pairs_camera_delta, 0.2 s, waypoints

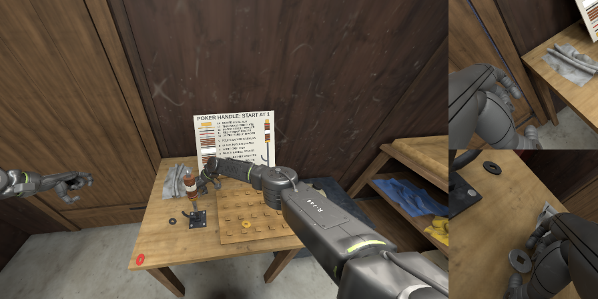R -128 221 723, -3 78 62, -98 9 -15, 24, tips 14 14 91, 13 64 91, 5 37 62, -8 33 55, -18 33 50. L -457 142 495, 34 75 57, -5 62 -78, 25, tips 13 -13 91, 14 -65 92, 5 -36 62, -8 -33 56, -18 -33 50. Base. Camera 622, 0 -78 -62

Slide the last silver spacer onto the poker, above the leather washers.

R: position x=+0 y=+2 z=+1 rotation rx=+0.1 ry=+0.0 rz=+0.0 grip=-1 thumb thumb_x=+0 thumb_y=+1 thumb_z=+0 index index_x=+0 index_y=-1 index_z=+0 middle middle_x=+0 middle_y=+0 middle_z=+0 little little_x=+0 little_y=+1 little_z=-1 | L: position x=+0 y=+0 z=+0 grip=+1 thumb thumb_x=+0 thumb_y=+0 thumb_z=+0 index index_x=+0 index_y=+0 index_z=+0 middle middle_x=+0 middle_y=-1 middle_z=+0 ring ring_x=+0 ring_y=+0 ring_z=+0 little little_x=+0 little_y=+0 little_z=+0 | base forward=+0 left=+0 turn_left=+0.0
